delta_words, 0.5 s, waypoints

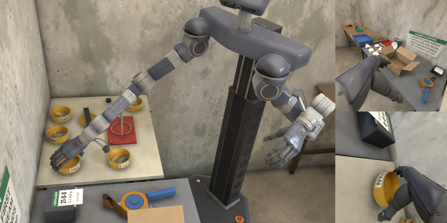R -371 1104 1089, -37 90 22, -64 -8 -77, 96, tips 15 -23 118, 21 116 118, 4 117 119, -13 117 115, -29 114 95. L 386 752 849, -70 71 9, 23 11 97, 96, tips 15 12 123, 21 -106 124, 4 -106 125, -13 -107 122, -28 -104 102. Base. Camera 1132, 4 59 81, 100 -7 0

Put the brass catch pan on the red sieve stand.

R right 0 close 8t500511505i500491505m500491505r500484506l501487509 L right 1 tipaway 0t500500500i500500500 B500500500
